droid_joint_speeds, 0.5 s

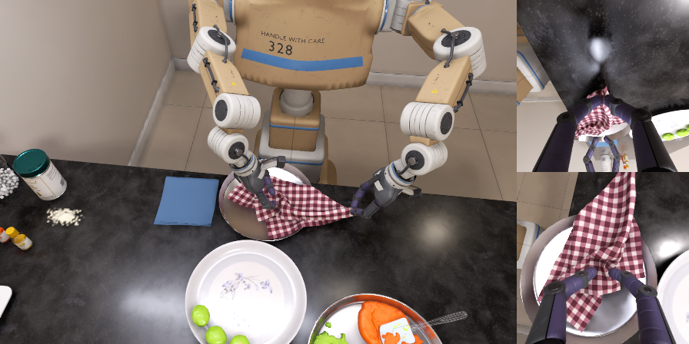R joints 101 -8 -118 28 -68 51 128, 517 -46 62, -6 41 -91, 99 14 0, 17, tips 0 -18 146, 0 16 147. L joints 109 14 -122 55 -57 45 -39, 529 164 70, 0 -38 -93, 100 0 0, 0, tips 0 8 148, 0 -8 148. Torso joints 487. Camera 1024 -19 867, -58 -7 -81, -11 99 0

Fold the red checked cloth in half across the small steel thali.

[0.13, -0.03, -0.31, 0.02, 0.12, 0.28, 0.09, 0.76, 0.000, 0.000, 0.000, 0.000, 0.000, 0.000, 0.00, 0.00, 0.00, 0.00, 0.00, 0.00, 0.00, 1.00, 0.000, 0.000, 0.000, 0.000, 0.000, 0.000, 0.000]
